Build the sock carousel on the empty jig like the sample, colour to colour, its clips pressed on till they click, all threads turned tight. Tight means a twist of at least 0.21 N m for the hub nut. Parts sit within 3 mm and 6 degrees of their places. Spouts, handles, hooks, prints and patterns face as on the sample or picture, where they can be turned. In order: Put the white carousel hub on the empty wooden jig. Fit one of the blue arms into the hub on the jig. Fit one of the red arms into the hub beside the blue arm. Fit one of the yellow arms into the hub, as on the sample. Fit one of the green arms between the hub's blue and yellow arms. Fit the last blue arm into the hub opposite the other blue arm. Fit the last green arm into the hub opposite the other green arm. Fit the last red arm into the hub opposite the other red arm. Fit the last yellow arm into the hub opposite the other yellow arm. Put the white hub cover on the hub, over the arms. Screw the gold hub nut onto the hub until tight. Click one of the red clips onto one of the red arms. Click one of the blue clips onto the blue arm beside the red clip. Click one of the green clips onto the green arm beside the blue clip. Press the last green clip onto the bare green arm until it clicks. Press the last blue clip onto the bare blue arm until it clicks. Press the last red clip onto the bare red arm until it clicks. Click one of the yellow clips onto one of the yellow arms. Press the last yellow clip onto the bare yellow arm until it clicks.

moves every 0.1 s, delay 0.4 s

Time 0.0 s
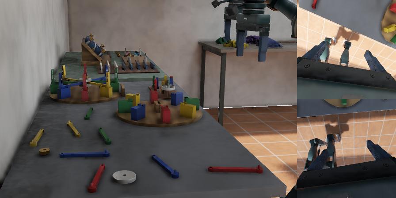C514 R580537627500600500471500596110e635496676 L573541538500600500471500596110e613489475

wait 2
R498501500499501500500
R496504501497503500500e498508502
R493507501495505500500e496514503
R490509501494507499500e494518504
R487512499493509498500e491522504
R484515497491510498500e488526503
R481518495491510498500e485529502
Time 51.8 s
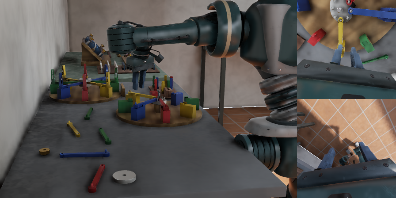C514 R653567688500600500593500464069e709515639 L482583623494599513425504435026e476527541

L452504490496520500500e498500506
L453509491496520500500e497498510
L456515491496520500500e496496513
L464524493496519500500
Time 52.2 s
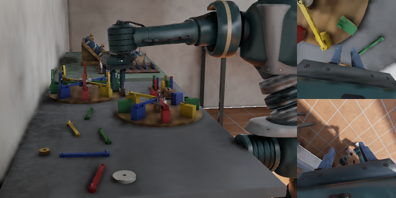C514 R653567688500600500593500464069e709515639 L462583619497600508409501458026e476527540

L472531494497518499500
L484530497498514500500
L493524498498509500500
L499513499499505500500
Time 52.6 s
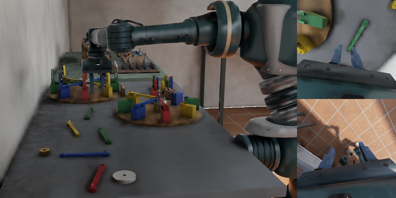C514 R653568688500600500593500464069e709515639 L444589616500600503401500484026e475525546

L500504500
hold
hold
L500509500
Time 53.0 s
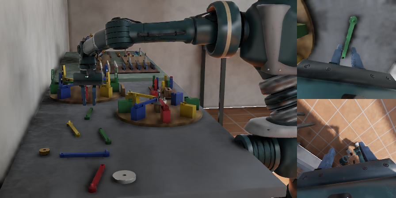C514 R653567688500600500593500464069e709515639 L439599615501600500400501499026e474524551

L500517500500499500490
L500519500
L500514500
L500508500
hold
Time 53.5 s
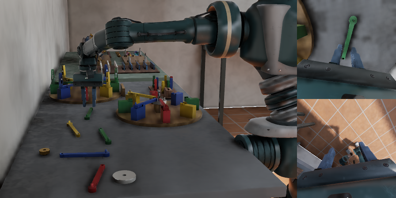C514 R653567688500600500593500464069e709515639 L439602615501600500400501499026e473524552

hold
L500500500500500500484
hold
hold
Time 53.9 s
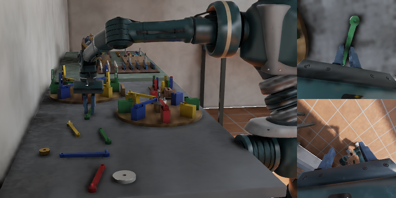C514 R653567688500600500593500464069e709515639 L439607615501600501400501499016e473524554

hold
hold
hold
L500492500500502500500
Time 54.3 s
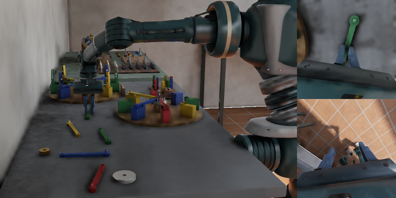C514 R653567688500600500593500464069e709515639 L439607615501600501400501499011e473524554

L500483500500505500500
L502476500500510500500
L505474500499515500500
L509474500499518500500
L513476500500519500500
L517478499500519500500
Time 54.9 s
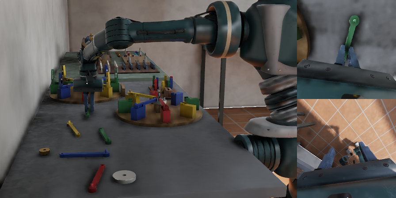C514 R653567688500600500593500464069e709515639 L439602615501600501400501504011e474524551

L520481499500519500500e504507488
L523485499500519500500
L525488500500519500500
L527491500500520500500
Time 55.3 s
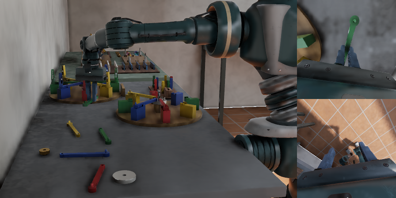C514 R653567688500600500593500464069e709515639 L444592615500600500404500529011e474524546

L527493499500519499500
L528495499500519499500
L528496499500519500500
L528498500499519500500
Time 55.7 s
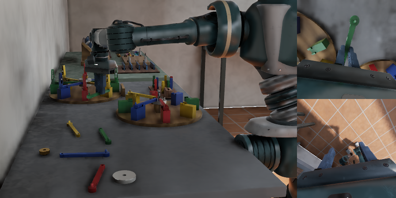C514 R653567688500600500593500464069e709515639 L452586615500600501414500552011e475526543

L529499500499519499500
L529500500500519499500
L528500499501519500500e502504496
L528500499500519500500e501504497
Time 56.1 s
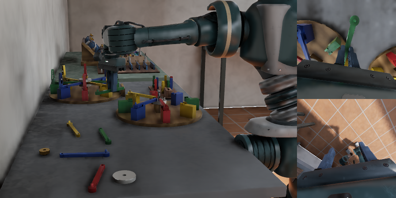C514 R653567688500600500593500464069e709515639 L465583614500600501435499576011e477527539

L528500499500519500500
L528503499500519499500
L525505499500517499500
L517509500500512500500
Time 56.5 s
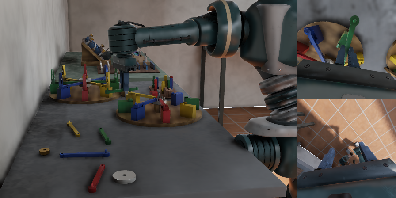C514 R653568688500600500593500464069e709515639 L477583613500600501458500591011e477528538

L508512500500507500500
L503509500
L501503500500501500500
hold
